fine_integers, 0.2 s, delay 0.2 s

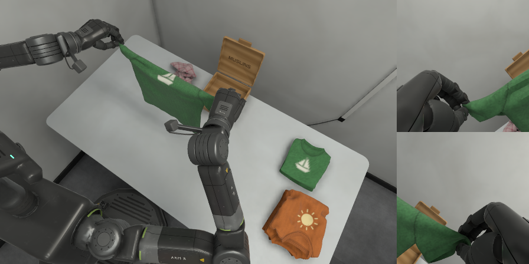R 506 -379 458, 50 2 -87, 86 3 50, 0, tips 15 45 122, 21 58 125, 4 56 124, -12 53 122, -28 55 109. L 584 24 457, 47 -16 -87, -82 29 -49, 0, tips 14 -50 120, 22 -59 126, 5 -54 124, -13 -52 122, -28 -54 110. Base. Camera 146 -455 1072, 37 16 -91, 39 -92 -1
50603,-37860,45770,18990,19629,5326,0,1523,4501,12151,2114,5836,12519,385,5589,12417,-1230,5269,12172,-2773,5491,10944,58441,2399,45712,-16035,22715,-6002,0,1388,-5044,12020,2205,-5903,12564,460,-5420,12384,-1261,-5182,12167,-2778,-5367,10951,0,0,0

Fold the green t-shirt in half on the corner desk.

55927,-41273,43213,18915,19612,5388,0,1865,6780,10951,1993,4168,11874,438,4900,12094,-1232,5265,12174,-2768,5488,10945,63885,-951,43099,-15852,22852,-6138,0,1855,-6862,11008,1990,-3998,11767,433,-4903,12110,-1262,-5177,12169,-2772,-5364,10952,6,-10,0
